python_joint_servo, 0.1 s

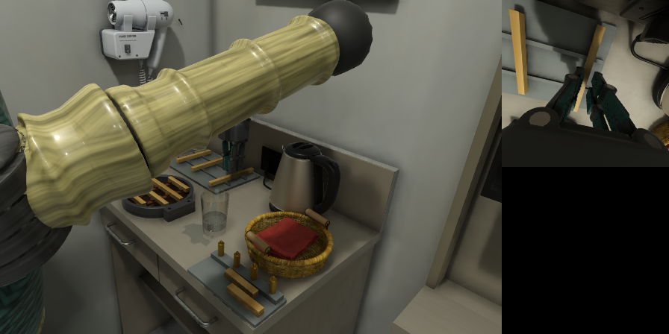R joints 110 22 57 90 110 66 -105, 802 -33 64, -1 0 -100, -29 -96 0, 16. Torso joints 549. Base. Camera -60 -589 528, 79 45 -42, 51 -86 5
arm.servo_j([1.912, 0.389, 0.987, 1.573, 1.924, 1.147, -1.837])
arm.gripper.move(0.016)
torso.move(0.549)
base.move(0.000, 0.000, 0.000)

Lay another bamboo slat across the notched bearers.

arm.servo_j([1.897, 0.385, 0.981, 1.570, 1.913, 1.133, -1.832])
base.move(0.000, 0.000, 0.001)
